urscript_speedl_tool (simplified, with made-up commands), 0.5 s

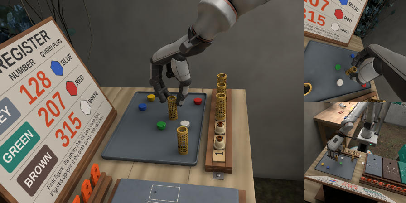R 17 424 751, -1 100 2, -75 -2 66, 28, tips 21 42 177, 33 91 178, 9 91 178, -14 57 94, -30 55 84. Camera 498, -5 50 87, 100 9 0

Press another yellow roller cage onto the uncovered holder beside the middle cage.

speedl(in_tool([0.000, 0.000, 0.037, 0.00, 0.00, 0.00]), a=5)
rq_move(203)
set_thumb([0.000, 0.000, 0.000])
set_index([0.000, 0.000, 0.000])
set_middle([0.000, 0.000, 0.000])
set_ring([0.000, 0.000, 0.000])
set_little([0.000, 0.000, 0.000])
